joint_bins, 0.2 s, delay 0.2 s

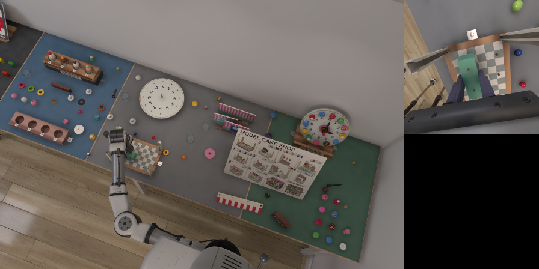R joints -95 83 88 69 -82 -89 116, 552 552 56, 1 1 -100, 100 0 1, 29. Torso joints 651. Base. Camera 189 92 1643, 34 9 -94, 35 -94 3

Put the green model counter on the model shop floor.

128 127 129 127 129 129 128 49 128 128 128 128
